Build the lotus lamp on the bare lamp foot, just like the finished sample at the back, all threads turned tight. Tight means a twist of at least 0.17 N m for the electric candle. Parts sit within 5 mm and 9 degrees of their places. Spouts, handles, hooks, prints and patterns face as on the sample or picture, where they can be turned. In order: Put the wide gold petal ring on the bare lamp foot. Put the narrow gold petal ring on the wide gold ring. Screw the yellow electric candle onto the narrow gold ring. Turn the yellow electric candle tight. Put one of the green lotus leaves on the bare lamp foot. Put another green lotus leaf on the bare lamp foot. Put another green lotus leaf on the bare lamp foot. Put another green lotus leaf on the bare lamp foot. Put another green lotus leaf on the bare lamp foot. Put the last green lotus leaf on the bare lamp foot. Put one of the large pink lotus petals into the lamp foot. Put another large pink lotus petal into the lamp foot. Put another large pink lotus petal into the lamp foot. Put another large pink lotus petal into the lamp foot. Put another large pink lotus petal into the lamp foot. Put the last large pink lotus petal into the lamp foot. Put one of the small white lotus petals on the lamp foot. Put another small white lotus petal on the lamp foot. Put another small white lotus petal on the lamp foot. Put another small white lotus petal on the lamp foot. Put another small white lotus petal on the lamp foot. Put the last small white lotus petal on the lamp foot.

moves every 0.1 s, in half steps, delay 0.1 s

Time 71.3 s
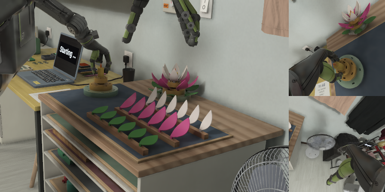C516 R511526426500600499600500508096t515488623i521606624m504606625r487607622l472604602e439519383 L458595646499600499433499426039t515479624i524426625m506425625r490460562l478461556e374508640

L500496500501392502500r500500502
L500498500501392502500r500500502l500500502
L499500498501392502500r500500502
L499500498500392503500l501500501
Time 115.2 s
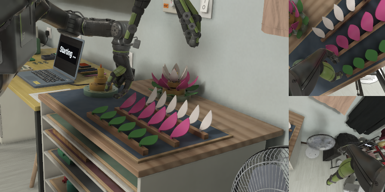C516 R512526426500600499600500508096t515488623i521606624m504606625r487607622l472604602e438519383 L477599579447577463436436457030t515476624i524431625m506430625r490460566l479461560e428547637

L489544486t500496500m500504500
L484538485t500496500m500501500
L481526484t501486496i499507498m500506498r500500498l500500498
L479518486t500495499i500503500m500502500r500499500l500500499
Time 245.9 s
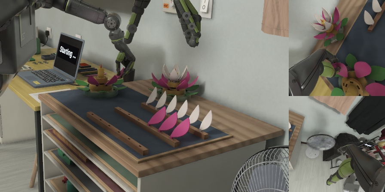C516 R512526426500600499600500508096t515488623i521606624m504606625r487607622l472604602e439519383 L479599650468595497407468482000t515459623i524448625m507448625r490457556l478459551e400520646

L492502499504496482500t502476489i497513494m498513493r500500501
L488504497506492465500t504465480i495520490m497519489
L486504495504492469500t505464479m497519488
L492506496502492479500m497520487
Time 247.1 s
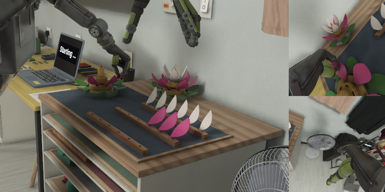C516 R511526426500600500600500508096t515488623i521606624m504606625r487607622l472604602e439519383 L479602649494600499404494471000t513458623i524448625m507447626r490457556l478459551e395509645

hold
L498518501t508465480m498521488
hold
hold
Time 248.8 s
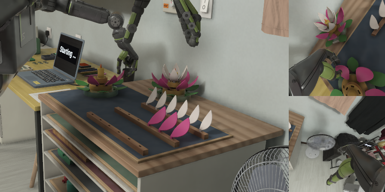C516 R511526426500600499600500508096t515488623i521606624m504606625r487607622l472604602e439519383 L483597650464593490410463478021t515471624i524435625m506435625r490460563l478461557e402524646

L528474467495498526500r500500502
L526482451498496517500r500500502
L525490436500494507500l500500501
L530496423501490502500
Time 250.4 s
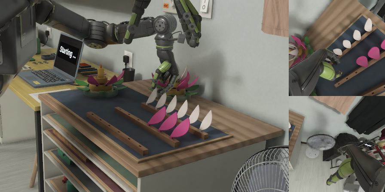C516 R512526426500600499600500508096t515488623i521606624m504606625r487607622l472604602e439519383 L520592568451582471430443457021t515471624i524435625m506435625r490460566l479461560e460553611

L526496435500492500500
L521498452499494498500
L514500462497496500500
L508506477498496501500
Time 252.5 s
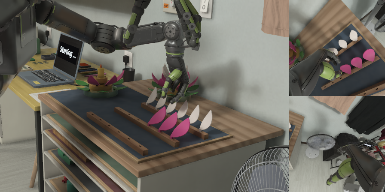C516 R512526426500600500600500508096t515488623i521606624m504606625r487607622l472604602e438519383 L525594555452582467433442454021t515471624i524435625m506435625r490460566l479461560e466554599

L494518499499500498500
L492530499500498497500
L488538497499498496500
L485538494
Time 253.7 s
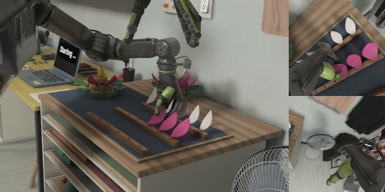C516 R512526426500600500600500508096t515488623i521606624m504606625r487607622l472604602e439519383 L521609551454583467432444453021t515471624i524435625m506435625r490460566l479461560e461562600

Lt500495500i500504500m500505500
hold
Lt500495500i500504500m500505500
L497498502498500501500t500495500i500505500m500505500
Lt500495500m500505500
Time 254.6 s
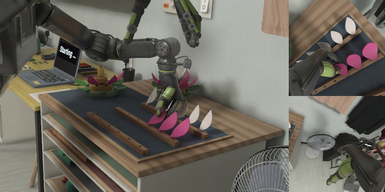C516 R512526426500600500600500508096t515488623i521606624m504606625r487607622l472604602e439519383 L520609551454582466432443454000t515461625i524446626m506447626r490460566l479461560e461562600

Lt501492497i499502499m500503498r500500499l500499499
L498496501t502486494i498505497m499506496r500500497l501500497
L498488504500500497500t502482492i498507496m499509495l501500497e502490506
L498470507502500496500t502484493i498507497r500500497l501500497
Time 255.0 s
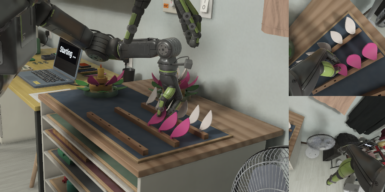C516 R512526426500600500600500508096t515488623i521606624m504606625r487607622l472604602e439519383 L520608551453581466433442454000t515459624i524447625m506447625r490460564l479461558e462562599

L495454514504498495500t502484494r500500497l500500497
L488436524502496496500
L482424539500494497500i499508497r500500497l500500498
L478432554502492499500l500499498e489458556
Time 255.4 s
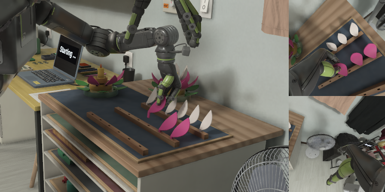C516 R512526426500600500600500508096t515488623i521606624m504606625r487607622l472604602e438519383 L519595556457584466432445451000t515459624i523447625m506447625r491460560l479461554e461557606

L470452567502490499500t501484494r500499497e480444573
L464472582502488499500e459458576
L459486596502484499500l500499498
L454494609502482499500r499499498
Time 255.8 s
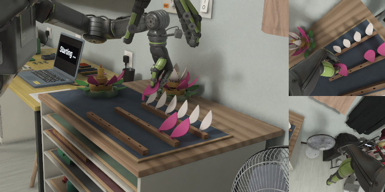C516 R512526426500600500600500508096t515488623i521606624m504606625r487607622l472604602e438519383 L513588571461585464436447445000t515459624i524447625m506447625r491459558l479460553e456549618

L452496616502482499500
L450494617503482498500
L450494617503482498500
L450494617503482500500
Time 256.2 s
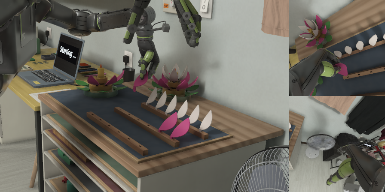C516 R511526426500600500600500508096t515488623i521606624m504606625r487607622l472604602e438519383 L503587597468586461443449435000t515459624i524447625m506447625r490458556l478459551e438545633

L450494617503482500500
L452494616504482499500
L452494616503480498500
L452494616503480498500
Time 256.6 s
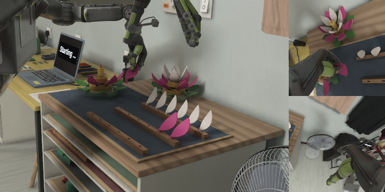C516 R511526426500600499600500508096t515488623i521606624m504606625r487607622l472604602e438519383 L493586623474587459453451426000t515459624i524447625m506447625r490458556l478459551e420537642

L450494617504482499500
L452492613504482499500
L455494606503482498500
L457498592503484498500
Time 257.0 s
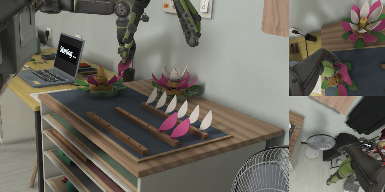C516 R511526426500600499600500508096t515488623i521606624m504606625r487607622l472604602e439519383 L483585649482589457464454419000t515459624i524447625m506447625r490458556l478459551e406526646

L454502579504486499500
L448514557503488500500
L442524536503490500500
L447528520
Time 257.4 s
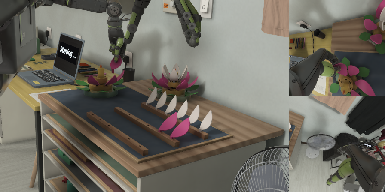C516 R512526426500600499600500508096t515488623i521606624m504606625r487607622l472604602e439519383 L473588664486589457472455415000t515459624i524447625m506447625r490458556l478459551e399518646

L459524508502496499500
L475518504
L490510500
hold
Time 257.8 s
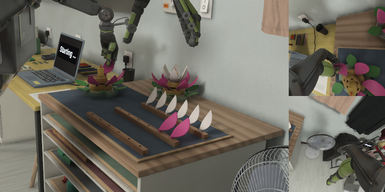C516 R511526426500600499600500508096t515488623i521606624m504606625r487607622l472604602e439519383 L465594667488590458474456414000t515459624i524447625m506447625r490458556l478459551e395512646

L499500498
hold
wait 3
L500498497
L499498496
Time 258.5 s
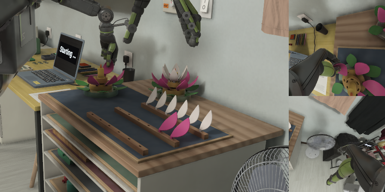C516 R511526426500600499600500508096t515488623i521606624m504606625r487607622l472604602e439519383 L465594667488590458474456414000t515459624i524447625m506447625r490458556l478459551e395512646

L499496496
L499496498
hold
hold
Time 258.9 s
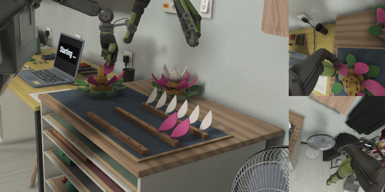C516 R511526426500600499600500508096t515488623i521606624m504606625r487607622l472604602e439519383 L465594666488590458474456414000t515459624i524447625m506447625r490458556l478459551e395512646

L497502500502500499500
L497504500503502498500
L497504500504502499500
L497502500
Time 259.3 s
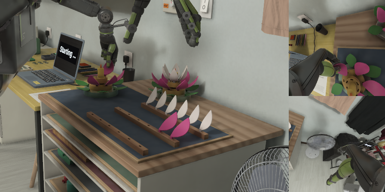C516 R511526426500600499600500508096t515488623i521606624m504606625r487607622l472604602e439519383 L465595667488591459473458414000t515459624i524447625m506447625r490458556l478459551e395511646

L499500498502500499500
hold
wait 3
L499500498
L499502496
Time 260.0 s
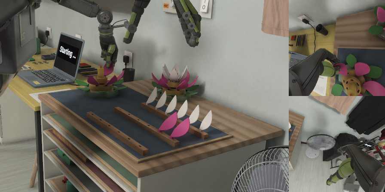C516 R511526426500600499600500508096t515488623i521606624m504606625r487607622l472604602e439519383 L465595667488591460473459413000t515459624i524447625m506447625r490458556l478459551e395511645

L498504494i498506498m499509495r500499500l500499500
L499504496
L498506497
L496506498
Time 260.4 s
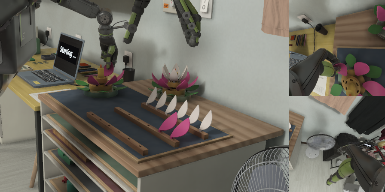C516 R511526426500600499600500508096t515488623i521606624m504606625r487607622l472604602e439519383 L465596666488591460473459413000t515459624i524447625m506448625r490458556l478458551e395511646

L496506498
L496506498504500499500
L497506500510500497500
L497504500512500496500
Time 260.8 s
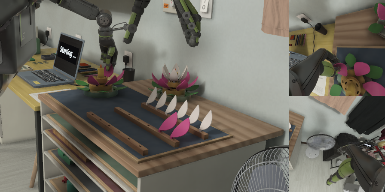C516 R511526426500600499600500508096t515488623i521606624m504606625r487607622l472604602e439519383 L465598666489592461473460413000t515459624i524447625m506448625r490457556l478458551e395511646

L498502497508500497500
hold
Lt500485494i498508497
hold
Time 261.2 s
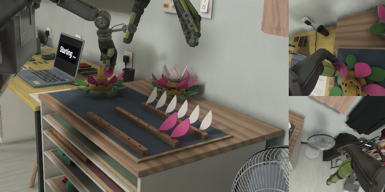C516 R511526426500600499600500508096t515488623i521606624m504606625r487607622l472604602e439519383 L465599666491594467472466410000t515458624i524446625m506447625r490457556l478458551e394510645

hold
L497502492521500494500t502475488i497513494m499514492
L496504488536500488500t504464479i495518491m498519488
L496502488532498489500t504464479i495519491m498520488
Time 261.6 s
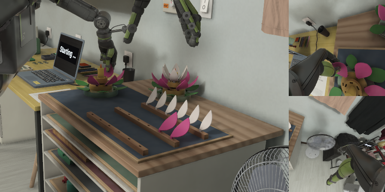C516 R512526426500600499600500508096t515488623i521606624m504606625r487607622l472604602e439519383 L465599666492596473472472408000t515458624i524447625m506447625r490457556l478458551e394509645

L498504491522494493500m497521487
L499508496518494497500i492516492m497522486
L499510496514494499500
L500512497509494498500
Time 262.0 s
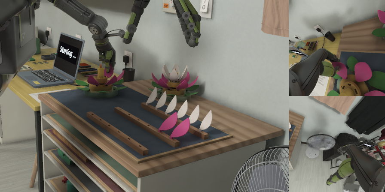C516 R511526426500600499600500508096t515488623i521606624m504606625r487607622l472604602e439519383 L465600665498600491473491404000t515457623i526448625m507446626r490457556l478458551e393508645

L500514500504494499500
L498514501
L500514503t506464479m497523484
L498516501
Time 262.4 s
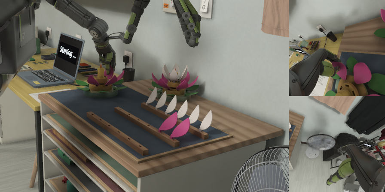C516 R511526426500600500600500508096t515488623i521606624m504606625r487607622l472604602e439519383 L465601665499600495477495403000t514457623i528449625m507446626r490457556l478458551e394510645

L498516501
Li491517491m497524484
hold
hold
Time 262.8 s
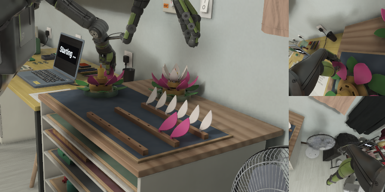C516 R511526426500600500600500508096t515488623i521606624m504606625r487607622l472604602e439519383 L465602665499600494477494403000t514457623i527448625m507446626r490457556l478458551e395511645

L499512498t504481492i498511496m499513493
L499508498t501500500i502503499m501500500
L499504498t501503500i503499500m500498500
L500500497t500505500i502498499m500496499
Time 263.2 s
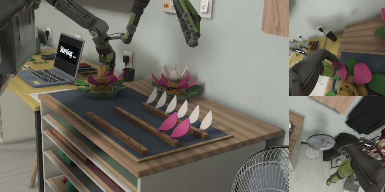C516 R511526426500600500600500508096t515488623i521606624m504606625r487607622l472604602e439519383 L465602665499600494477494403000t513457623i525445626m507445627r490457556l478458551e395511645

L500496497t501511500i501491499m500491499r500501502l500501501
L500494500499500498500t501515501i500488500m500490499r500501504l500500503
L499492506490502503500t501510501i498493500m499494499l500501504
L501488512479504506500t501504501m499499500r500501506l501503504
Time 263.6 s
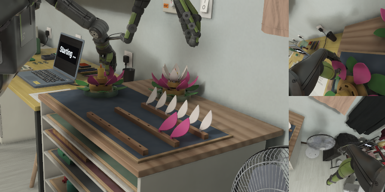C516 R511526426500600499600500508096t515488623i521606624m504606625r487607622l472604602e439519383 L466602665499600494477494403016t514468623i527437625m507436626r490458558l478459552e395511645

L502486516470506507500t501499500i498501500m500502500l501502505
L504482519464506509500r500501505
L507474520460506510500t500499500m500501500r500500502
L509464516460506510500r500500502l500500501
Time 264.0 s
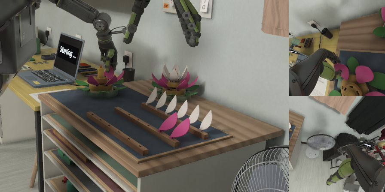C516 R511526426500600499600500508096t515488623i521606624m504606625r487607622l472604602e439519383 L466599668492596474474473407021t515471624i524435625m507435625r490460564l478461558e395511645

L511448502469506508500
L515440484479506506500
L521456464490508503500
L526478448497508502500
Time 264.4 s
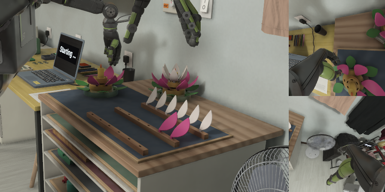C516 R512526426500600499600500508096t515488623i521606624m504606625r487607622l472604602e439519383 L469589668485586452473450418020t515471624i524435625m506436625r490460566l478461559e398516646

L533494430498510501500
L542500419498512501500
L549504406498514501500
L555504396500516500500
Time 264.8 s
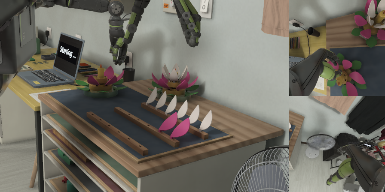C516 R511526426500600499600500508096t515488623i521606624m504606625r487607622l472604602e439519383 L477586651479585452467447422020t515471624i524435625m506436625r490460566l478461559e404524646

L557504390500516500500e558556491
L559504388497516500500e569554486
L558504387497518500500
L556504388498518501500
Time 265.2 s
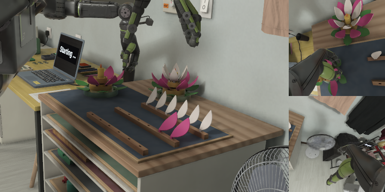C516 R512526426500600499600500508096t515488623i521606624m504606625r487607622l472604602e439519383 L490588626473585454457447427020t515471624i524435625m506436625r490460566l478461559e418536643

L559504388498516501500
L559504388498516501500
L559504388498516501500
L559504388497516500500
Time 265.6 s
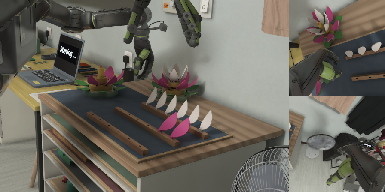C516 R512526426500600499600500508096t515488623i521606624m504606625r487607622l472604602e439519383 L502589604467584457450446433020t515471624i524435625m506436625r490460566l478461559e433544636

L557504390497516500500
L557504390498518501500e586510428
L559504388498518501500
L557504390497516500500
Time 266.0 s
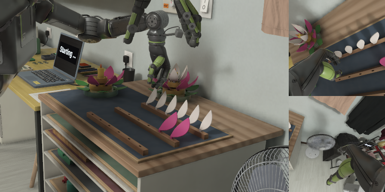C516 R512526426500600499600500508096t515488623i521606624m504606625r487607622l472604602e438519383 L515590579461583460442444441020t515471624i524435625m506436625r490460566l478461559e452549621

L553504398499514498500
L549502406500514500500
L542502419500512500500
L535502434499510498500
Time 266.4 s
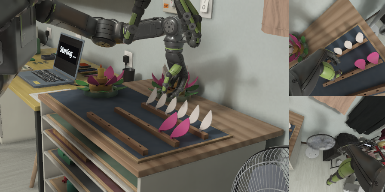C516 R512526426500600499600500508096t515488623i521606624m504606625r487607622l472604602e438519383 L527591556455582465436443448020t515471624i524435625m506436625r490460566l478461559e468549602

L527502450499508498500
L520502463
L512506476499502498500
L504510489
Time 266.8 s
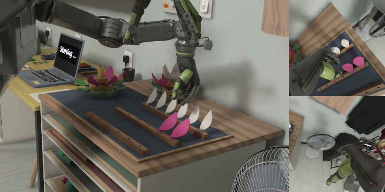C516 R512526426500600500600500508096t515488623i521606624m504606625r487607622l472604602e438519383 L534592544453582467433443453020t515471624i524435625m506436625r490460566l478461559e474547589

L500508497500502500500
L497506500
hold
hold
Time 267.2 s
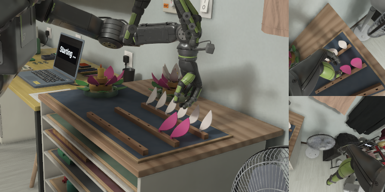C516 R512526426500600499600500508096t515488623i521606624m504606625r487607622l472604602e439519383 L535594542453582468432443454020t515471624i524435625m506436625r490460566l478461559e474547587

hold
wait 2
L496498505
hold
hold
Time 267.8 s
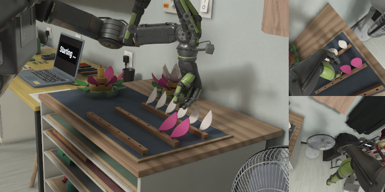C516 R512526426500600500600500508096t515488623i521606624m504606625r487607622l472604602e438519383 L534594542453582468432443454020t515471624i524435625m506436625r490460566l478461559e474547587

hold
L496508501
L493518500497498500500
L489530498
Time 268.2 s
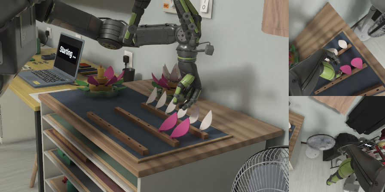C516 R512526426500600500600500508096t515488623i521606624m504606625r487607622l472604602e438519383 L534596542453582468432443454020t515471624i524435625m506436625r490460566l478461559e474548587

L485538496499498498500e491516504
L484538495
L485530494
L484526492
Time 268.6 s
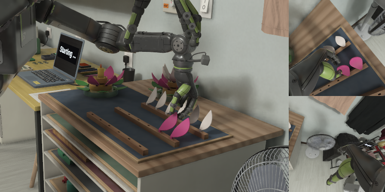C516 R512526426500600500600500508096t515488623i521606624m504606625r487607622l472604602e438519383 L531605540453582466433443453020t515471624i524435625m506436625r490460566l478461559e471553588

L487520492
L489512496
L493508498
L496502501
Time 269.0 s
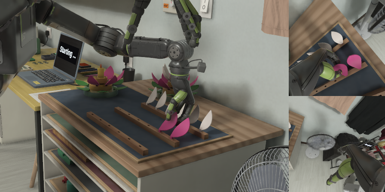C516 R512526426500600500600500508096t515488623i521606624m504606625r487607622l472604602e438519383 L529608539454582466433443453020t515471624i524435625m506436625r490460566l478461559e470555588

hold
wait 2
L498498501t500496500i499504500m500505500
hold
Lt500496500i500504500m500506500
